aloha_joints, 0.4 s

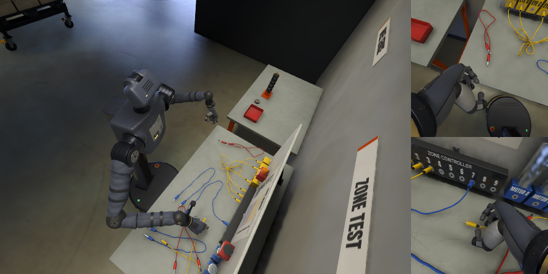R joints 7 51 -26 100 35 -43 56, 528 -307 37, 12 38 -92, 95 -30 0, 14, tips 17 27 106, 17 67 108, 7 44 74, -10 41 66, -22 39 59. L joints -18 38 32 119 63 -93 37, 356 377 139, -18 -59 -79, -84 -33 43, 13, tips 17 -27 106, 17 -67 108, 6 -43 74, -10 -40 66, -22 -39 59. Torso joints 814. Base. Camera 492 -571 1311, -9 57 -82, 95 30 11
[-0.307, 0.656, 0.552, 2.084, 1.102, -1.624, 0.641, 0.14, 0.017, -0.027, 0.106, 0.017, -0.067, 0.108, 0.006, -0.043, 0.074, -0.010, -0.040, 0.066, -0.022, -0.039, 0.059, 0.128, 0.890, -0.449, 1.751, 0.617, -0.743, 0.980, 0.14, 0.017, 0.027, 0.106, 0.017, 0.067, 0.108, 0.007, 0.044, 0.074, -0.010, 0.041, 0.066, -0.022, 0.039, 0.059, 0.814, 0.000, 0.000, 0.000]

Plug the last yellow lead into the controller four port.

[-0.309, 0.655, 0.555, 2.086, 1.103, -1.624, 0.641, 0.14, 0.017, -0.027, 0.106, 0.017, -0.067, 0.108, 0.006, -0.044, 0.074, -0.010, -0.040, 0.066, -0.022, -0.039, 0.059, 0.210, 0.840, -0.539, 1.609, 0.705, -0.656, 0.821, 0.14, 0.017, 0.027, 0.106, 0.017, 0.067, 0.108, 0.007, 0.044, 0.074, -0.010, 0.041, 0.066, -0.021, 0.039, 0.059, 0.814, 0.000, 0.000, 0.000]
